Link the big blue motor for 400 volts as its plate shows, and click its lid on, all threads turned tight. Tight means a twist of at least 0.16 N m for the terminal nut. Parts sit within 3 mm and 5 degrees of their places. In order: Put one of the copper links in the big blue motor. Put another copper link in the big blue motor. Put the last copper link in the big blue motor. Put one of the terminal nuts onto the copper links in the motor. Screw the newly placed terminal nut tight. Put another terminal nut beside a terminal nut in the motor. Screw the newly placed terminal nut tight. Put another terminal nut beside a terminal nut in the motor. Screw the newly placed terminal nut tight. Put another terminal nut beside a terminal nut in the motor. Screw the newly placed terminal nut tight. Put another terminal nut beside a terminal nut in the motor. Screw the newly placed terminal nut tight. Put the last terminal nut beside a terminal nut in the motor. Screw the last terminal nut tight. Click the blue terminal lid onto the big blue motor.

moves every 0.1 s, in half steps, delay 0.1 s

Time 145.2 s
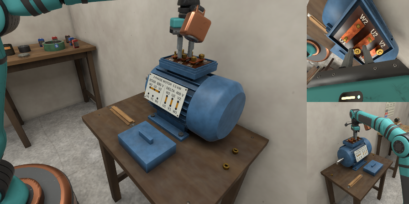C531 R529549409500600500596500528028

R496496499500354498500
R498496500500356498500
R498498500500356498500
R498498500500356500500
R498498500500354500500
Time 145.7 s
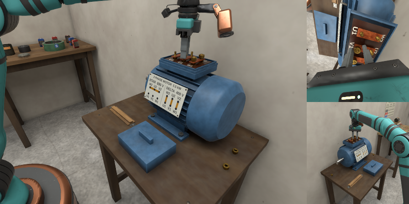C531 R529549409500600500528500596028

R498498502500354500500
R498498502500354498500
R496496499500354498500
R496496499500354498500
R496496499500354500500
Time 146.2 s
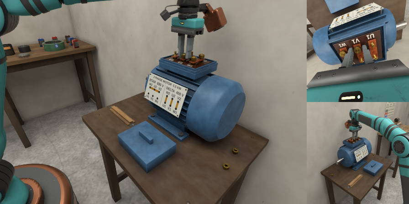C531 R529549409500600500434500575028

R498498500500354500500
R498498500500354500500
R498498500500356500500
R498498500500356500500
R498498502500356502500
